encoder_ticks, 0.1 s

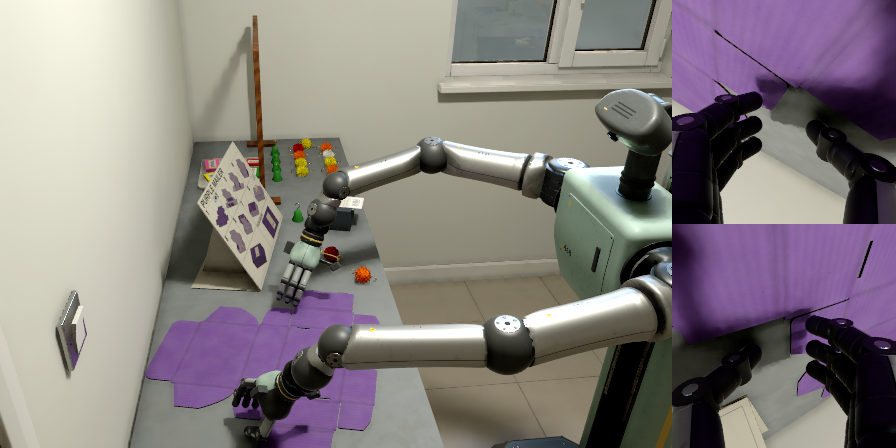R joints 92 40 -101 64 -51 13 45, 757 -261 30, 39 33 -86, 17 89 42, 38, tips 0 -29 145, 23 27 147, 0 27 147, -23 27 147. L joints 84 14 -89 32 -48 6 30, 862 146 32, 53 -32 -78, -8 90 -42, 38, tips 0 29 145, 23 -27 147, 0 -27 147, -23 -27 147. Torso joints 622. Base. Camera 804 1052 981, -11 -86 -49, -99 12 1
3092,2501,894,2781,1472,2193,2556,38,0,-29,145,23,27,147,0,27,147,-23,27,147,3008,2210,1038,2407,1506,2120,2390,38,0,29,145,23,-27,147,0,-27,147,-23,-27,147,622,0,0,2048

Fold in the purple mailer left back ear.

3090,2503,895,2786,1474,2191,2558,39,0,-29,145,23,27,147,0,27,147,-23,27,147,3006,2219,1042,2422,1506,2113,2392,39,0,29,145,23,-27,147,0,-27,147,-23,-27,147,621,0,0,2048
